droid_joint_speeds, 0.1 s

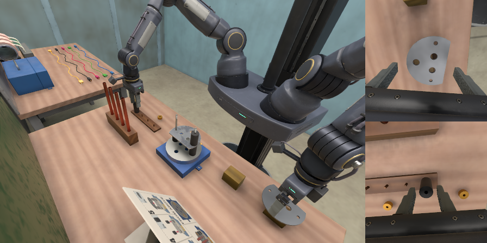R joints 24 49 11 89 -41 44 1, 504 -324 67, 0 0 -100, 21 -98 0, 41. L joints 42 26 10 127 -56 26 -72, 303 364 88, 0 0 -100, -100 -2 0, 110. Torso joints 499. Base. Camera 694 397 552, -43 -64 -64, -86 52 5

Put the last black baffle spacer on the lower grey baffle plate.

[0.00, 0.00, 0.00, 0.00, 0.00, 0.00, 0.00, 0.99, 0.00, 0.00, 0.00, 0.00, 0.00, 0.00, 0.00, 0.00, 0.000, 0.000, 0.000, 0.00]
